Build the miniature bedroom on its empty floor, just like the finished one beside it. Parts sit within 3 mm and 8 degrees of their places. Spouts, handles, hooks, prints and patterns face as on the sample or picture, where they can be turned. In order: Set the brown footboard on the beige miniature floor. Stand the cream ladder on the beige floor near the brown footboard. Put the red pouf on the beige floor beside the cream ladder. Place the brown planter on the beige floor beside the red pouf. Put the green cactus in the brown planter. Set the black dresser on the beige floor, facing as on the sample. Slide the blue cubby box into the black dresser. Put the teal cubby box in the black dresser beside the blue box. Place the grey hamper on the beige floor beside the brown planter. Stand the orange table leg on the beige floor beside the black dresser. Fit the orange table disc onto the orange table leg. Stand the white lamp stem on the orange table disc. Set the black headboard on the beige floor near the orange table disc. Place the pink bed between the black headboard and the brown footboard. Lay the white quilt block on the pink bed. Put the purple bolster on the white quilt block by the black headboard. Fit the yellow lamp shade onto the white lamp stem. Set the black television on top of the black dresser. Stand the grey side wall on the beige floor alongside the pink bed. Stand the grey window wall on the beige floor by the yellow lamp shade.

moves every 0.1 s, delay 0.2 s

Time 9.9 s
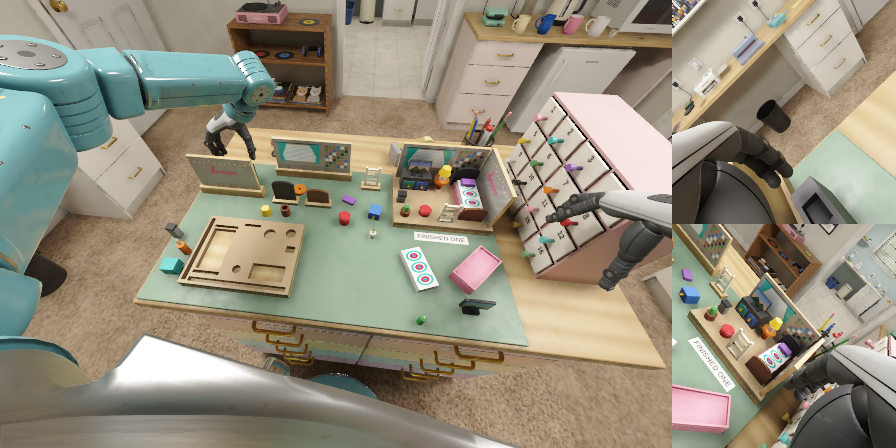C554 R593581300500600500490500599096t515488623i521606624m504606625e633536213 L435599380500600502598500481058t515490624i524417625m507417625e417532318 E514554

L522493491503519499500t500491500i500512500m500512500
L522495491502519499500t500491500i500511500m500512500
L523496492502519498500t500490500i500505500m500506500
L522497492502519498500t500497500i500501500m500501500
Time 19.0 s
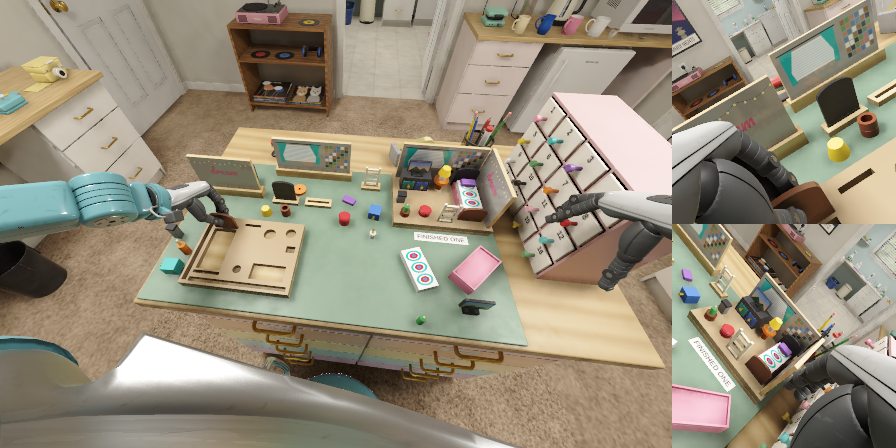C554 R593581300500600500490500599096t515488623i521606624m504606625e633536213 L431615338526596502490505401001t515462624i523446625m506446625e368540266 E514554

L500505500
L500504500
L500502500
L500500500
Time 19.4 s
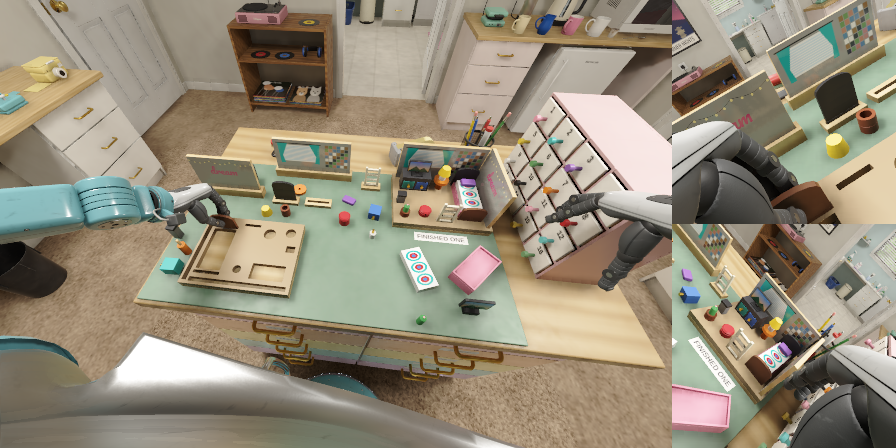C554 R593581300500600500490500599096t515488623i521606624m504606625e633536213 L431616338526596502490505401001t515462624i523446625m506446625e368540267 E514554

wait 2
Lt500492497i499505498m500504498
Lt500497499i500502499m500502499
Lt500501500i500499500m500499500
Lt500501500i500498500m500498500
Lt500502500i500498500m500498500
Lt500502500i500497500m500497500
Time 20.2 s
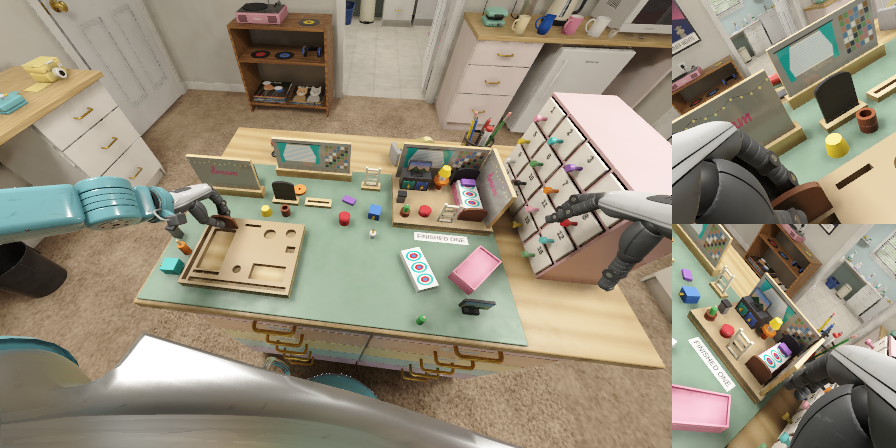C554 R593581300500600500490500599096t515488623i521606624m504606625e633536213 L431616338526596502490504401005t515464624i524444625m506444625e368540267 E514554

Lt500505500i500494500m500494500
Li500494500
Lt501502500
hold
L500499500
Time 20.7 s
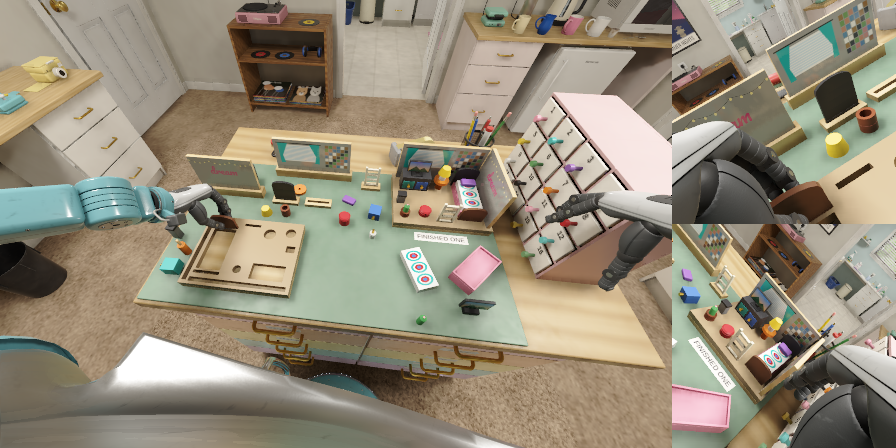C554 R593581300500600500490500599096t515488623i521606624m504606625e633536213 L431616338526596502490504401015t514469624i524439625m506439625e368540267 E514554

L500494500
L500486500t500500501
L500478500
L503472501
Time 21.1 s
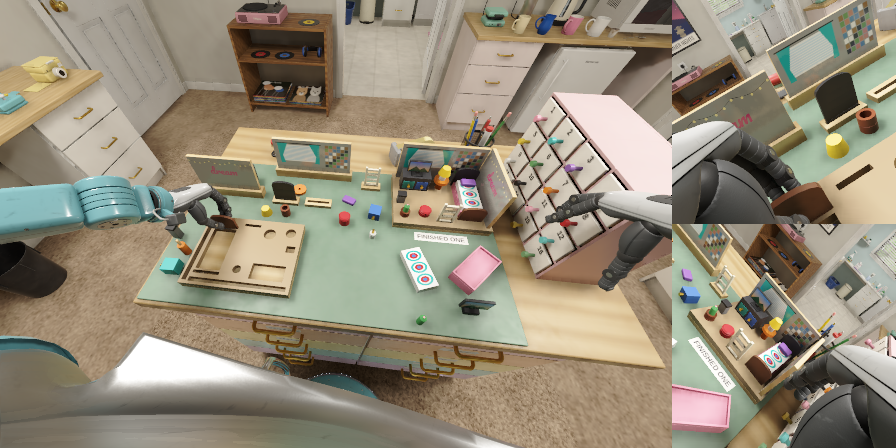C554 R593581300500600500490500599096t515488623i521606624m504606625e633536213 L431614338526596502490504401015t515468624i524438625m506438625e368540265 E514554

L516472506500500501500
L531475513500500503500
L543482518499500504500
L549488521499500504500
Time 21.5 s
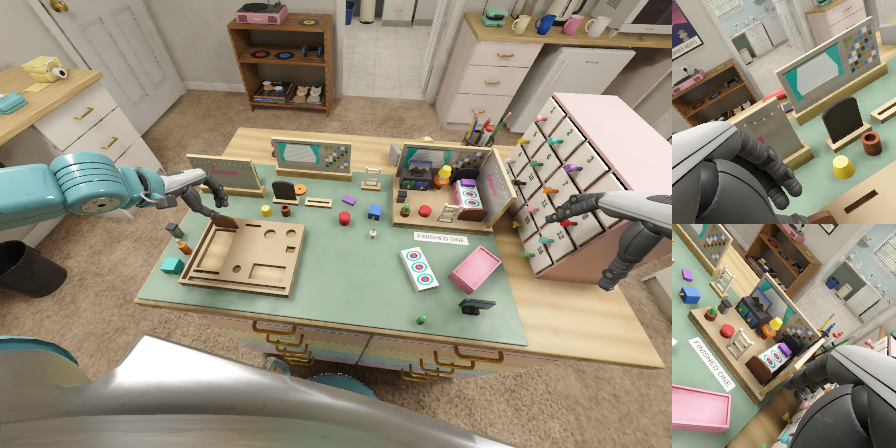C554 R593581300500600500490500599096t515488623i521606624m504606625e633536213 L435603340525597502490504401015t515468625i524438625m506438625e369538269 E514554

L552492522500500504500
L553495521500500504500
L553497521500500504500
L553498521500500504500e549492547
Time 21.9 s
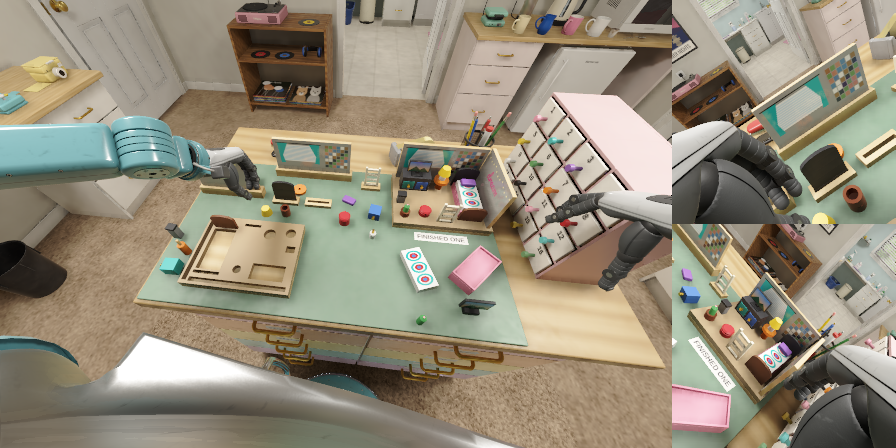C554 R593581300500600500490500599096t515488623i521606624m504606625e633536213 L459598350518598501490503401015t515468625i524438625m506438625e382535294 E514554

L552499521500500504500e552492541
L552499522501500504500e555494535
L553500522500500504500e558497530
L553501521500500504500e558498524
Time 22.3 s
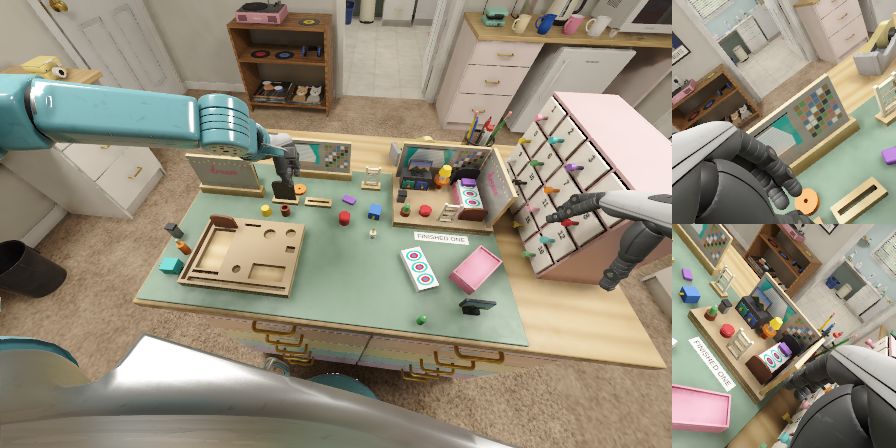C554 R593581300500600500490500599096t515488623i521606624m504606625e633536213 L478597358513599500490502401015t515468625i524438625m506438625e404531312 E514554

L553501521500500504500
L552502522501500504500
L550504520501500504500
L547504519501500504500
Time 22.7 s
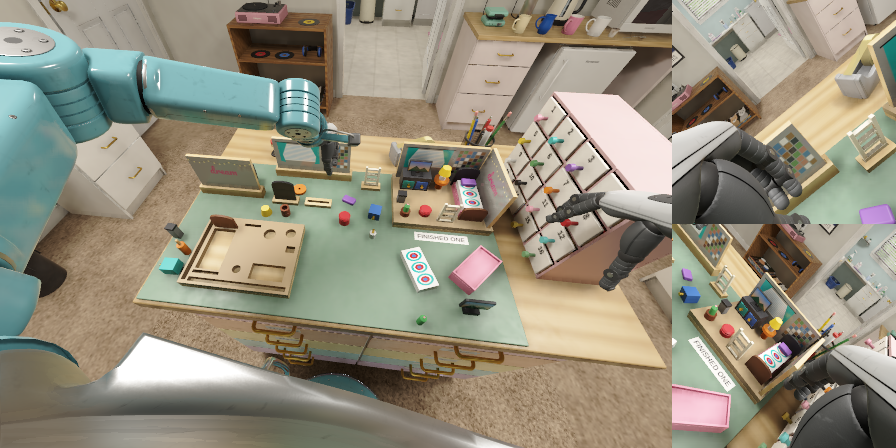C554 R593581300500600500490500599096t515488623i521606624m504606625e633536213 L500597368507600500490500401015t515468625i524438625m506438625e430532321 E514554

L539506516500500503500
L531507514500501502500
L520510509501501501500
L512511506501500501500e519505496
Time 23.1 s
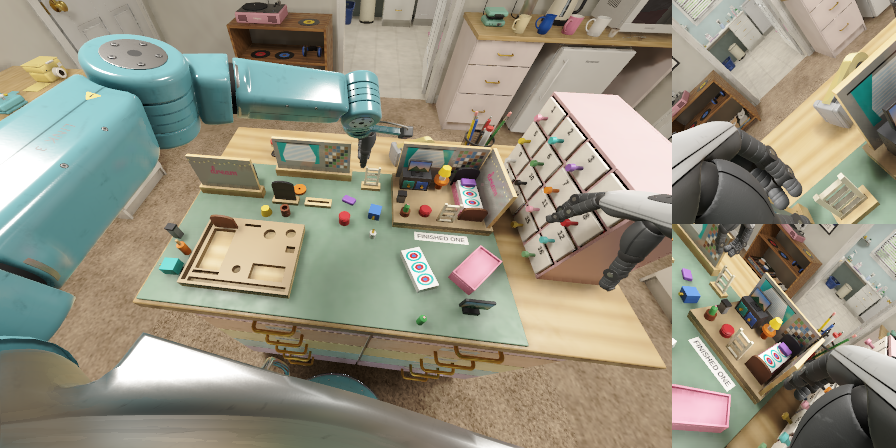C554 R593581300500600500490500599096t515488623i521606624m504606625e633536213 L519600375501600499490499401015t515468625i524438625m506438625e452536321 E514554

L505508503
hold
hold
hold
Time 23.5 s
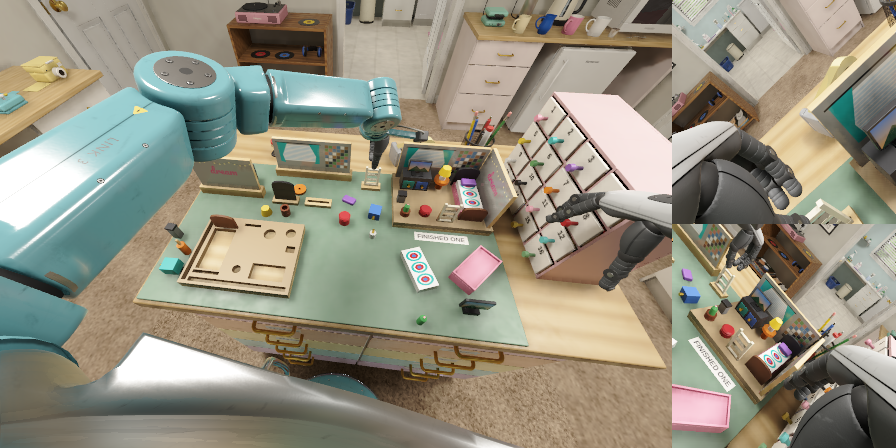C554 R593581300500600500490500599096t515488623i521606624m504606625e633536213 L523603377500600499490499401015t515468625i524438625m506438625e457538320 E514554

L499505501
L499511502
L499515502500501500500
L499517501
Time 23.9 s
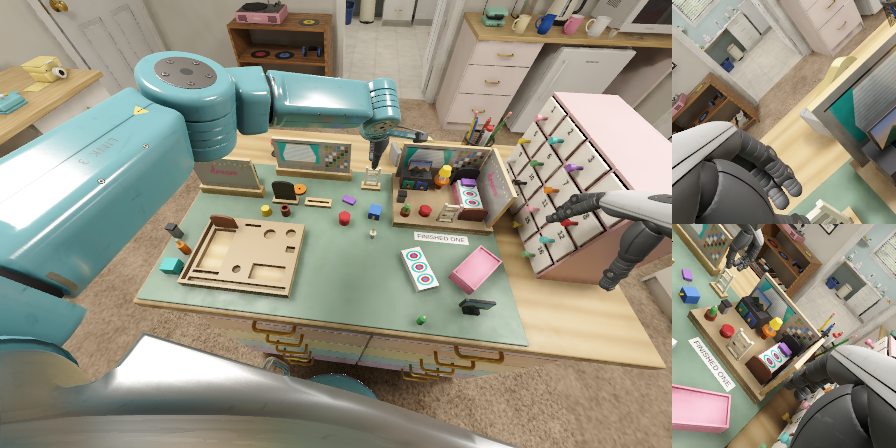C554 R593581300500600500490500599096t515488623i521606624m504606625e633536213 L523605378500600500490500401015t515468625i524438625m506438625e457539320 E514554

L500516500
L500514500
L500511500
L500508500
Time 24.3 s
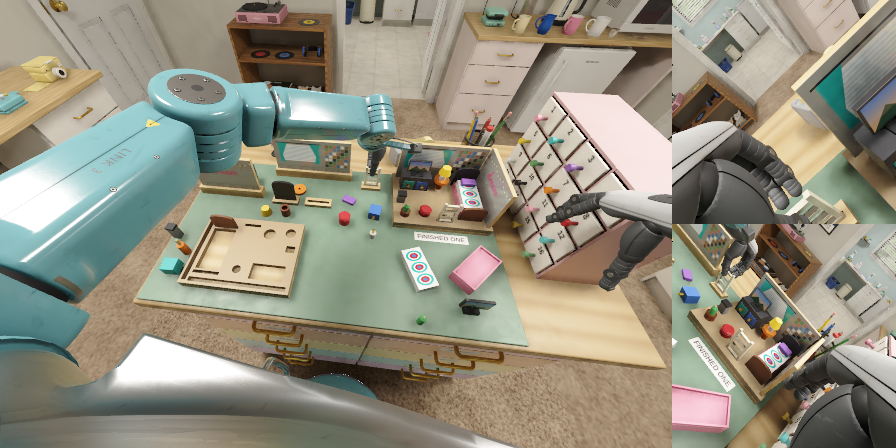C554 R593581300500600500490500599096t515488623i521606624m504606625e633536213 L523612378500600500489500401015t515468625i524438625m506438625e458543319 E514554

L500505500
L500502500
hold
hold
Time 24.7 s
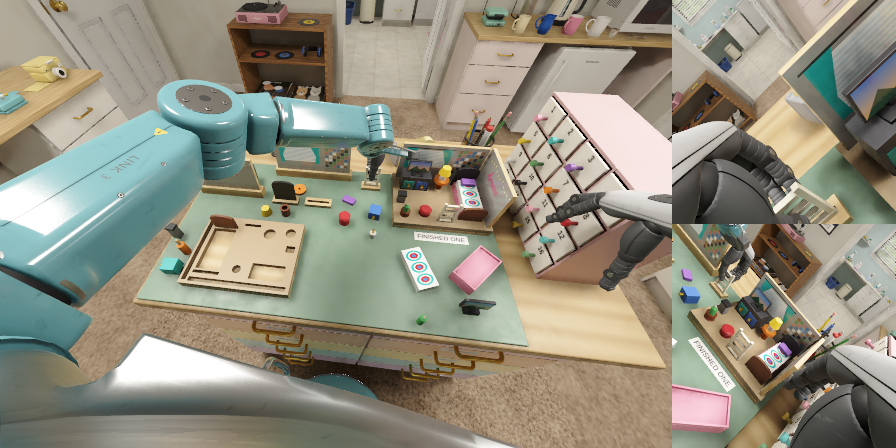C554 R593581300500600500490500599096t515488623i521606624m504606625e633536213 L523614378500600500489500401015t515468625i524438625m506438625e459545319 E514554

L501500499
L501500498
hold
hold
hold
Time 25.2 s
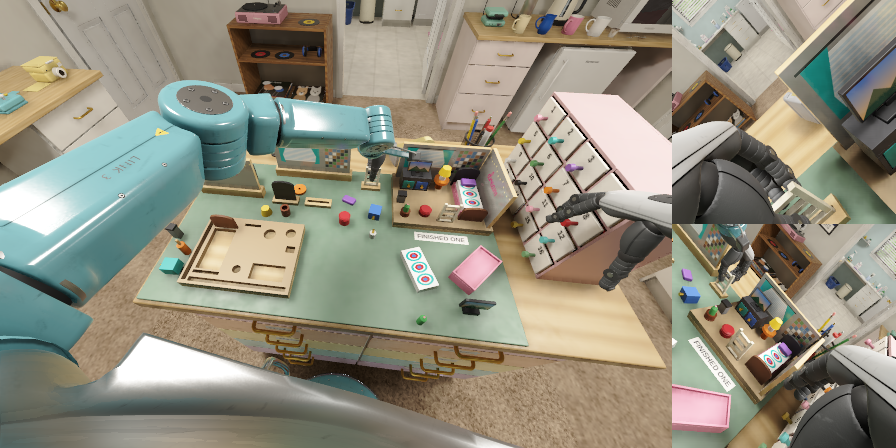C554 R593581300500600500490500599096t515488623i521606624m504606625e633536213 L523614378500600500489500401015t515468625i524438625m506438625e459545319 E514554

Lt500496500i500503500m500502500
Lt500494500i500505500m500504500
Lt500494500i500505500m500504500
Lt500494500i500505500m500505500
Lt500494500i500505500m500505500
Lt500498500i500506500m500505500
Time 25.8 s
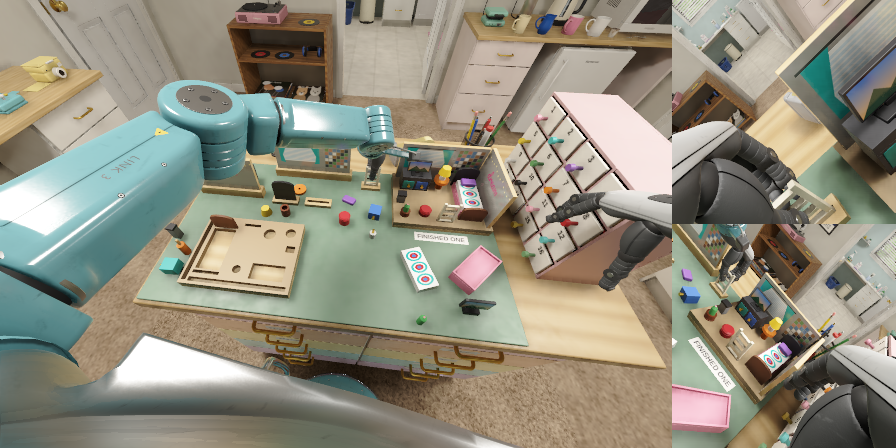C554 R593581300500600500490500599096t515488623i521606624m504606625e633536213 L523614378500600500489500401006t515463625i524442626m506442625e459545319 E514554

Lt500495498i500502499m500501499
Lt501489496i499503498m500502498
Lt502483494i498504497m500503497
Li498506497m500505497
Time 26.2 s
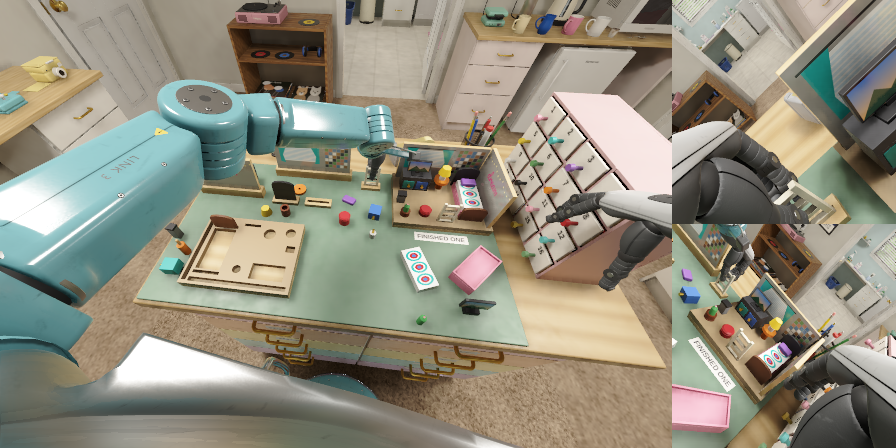C554 R593581300500600500490500599096t515488623i521606624m504606625e633536213 L523614378500600500489500401003t515462625i524445626m506444625e459545319 E514554

L500499500t501486495i498507497m499506497
L500494500
L499488499
L496482497
